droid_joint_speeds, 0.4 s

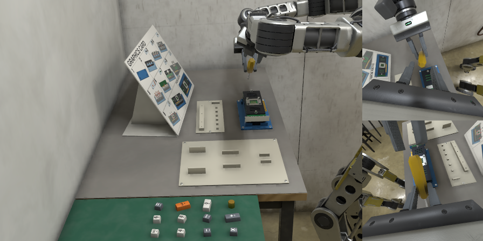R joints 80 13 -86 63 -56 75 101, 461 66 121, -37 59 -72, 84 53 0, 25. L joints 116 63 -116 127 -85 39 -29, 421 126 193, 35 -56 -75, -93 -11 -35, 42. Torso joints 431. Base. Camera -238 1463 722, 53 -71 -46, -82 -57 -7

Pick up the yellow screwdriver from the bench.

[-0.01, -0.02, 0.01, -0.03, 0.02, 0.00, 0.00, 1.00, -0.06, 0.09, -0.01, 0.02, -0.06, -0.15, 0.03, 0.62, 0.000, 0.000, 0.000, 0.000]
